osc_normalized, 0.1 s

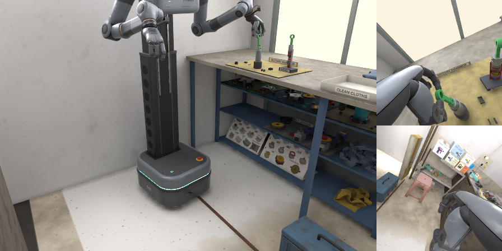R 377 -327 1016, -1 1 -100, 93 -37 -1, 22, tips 17 19 107, 26 73 109, 6 44 75, -13 40 66. L 304 455 1042, 15 -1 -99, 12 -99 3, 10, tips 17 -27 107, 25 -63 109, 6 -44 66, -13 -42 58. Base. Camera 1403 -1011 1242, -71 58 -40, 64 77 -2

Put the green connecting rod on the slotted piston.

[0.000, 0.000, 0.000, 0.000, 0.000, 0.000, 0.53, 0.000, 0.000, 0.000, 0.000, 0.000, 0.000, 0.000, 0.000, 0.000, 0.000, 0.000, 0.000, 0.003, -0.001, 0.003, 0.000, 0.000, 0.000, 1.00, 0.000, 0.000, 0.000, 0.000, 0.000, 0.000, 0.000, 0.000, 0.000, 0.000, 0.000, 0.000, 0.000, 0.000, 0.000]
